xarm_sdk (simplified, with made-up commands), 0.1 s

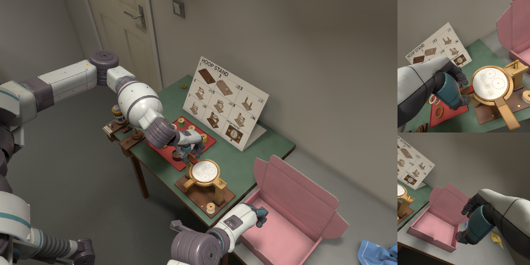R 666 -324 324, 34 3 -94, 88 34 33, 56, tips 21 20 153, 30 96 155, 6 96 154. L 648 89 171, -2 0 -100, -90 -44 2, 31, tips 22 -32 153, 34 -83 155, 9 -84 154. Base. Camera 430 -628 1164, 22 62 -75, 93 -36 -3
right.set_servo_cartesian([666.5, -324.5, 323.8, 160.7, 5.3, 109.2])
right.set_gripper_position(398)
right.move_thumb(21.5, 20.0, 153.4)
right.move_index(29.6, 96.0, 154.8)
right.move_middle(5.9, 96.2, 154.5)
left.set_servo_cartesian([647.6, 89.0, 170.6, 179.1, 0.2, -64.2])
left.set_gripper_position(221)
left.move_thumb(21.7, -32.3, 153.5)
left.move_index(34.2, -83.0, 154.8)
left.move_middle(8.9, -84.1, 154.1)
base.move(0.0, 0.0, 0.0)

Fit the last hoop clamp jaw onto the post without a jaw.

right.set_servo_cartesian([666.6, -324.7, 323.5, 160.7, 5.3, 109.2])
right.set_gripper_position(395)
right.move_thumb(21.5, 20.2, 153.4)
right.move_index(29.6, 96.2, 154.8)
right.move_middle(5.9, 95.7, 154.5)
left.set_servo_cartesian([647.6, 89.0, 183.6, 179.1, 0.2, -64.2])
left.set_gripper_position(218)
left.move_thumb(21.6, -32.5, 153.5)
left.move_index(34.2, -82.9, 154.8)
left.move_middle(8.9, -84.4, 154.1)
